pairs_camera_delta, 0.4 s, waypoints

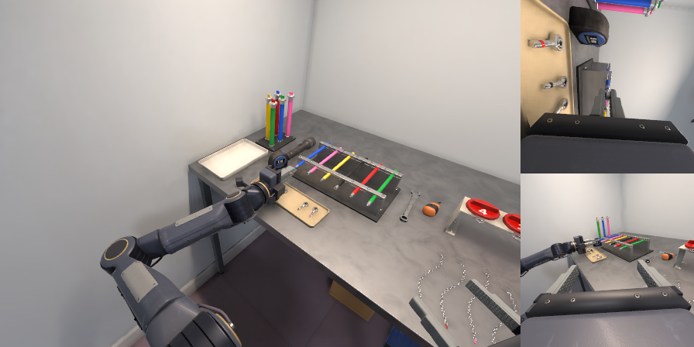R 312 205 390, -25 -54 80, 97 -13 21, 110. L 96 -6 770, 69 -44 58, 0 -79 -61, 9. Camera 547, 0 -78 -62

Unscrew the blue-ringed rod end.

R: position x=+0 y=+0 z=+0 rotation rx=+0.1 ry=+0.0 rz=+0.0 | L: position x=+0 y=+1 z=+0 rotation rx=+1.2 ry=-1.0 rz=+1.3 grip=+15
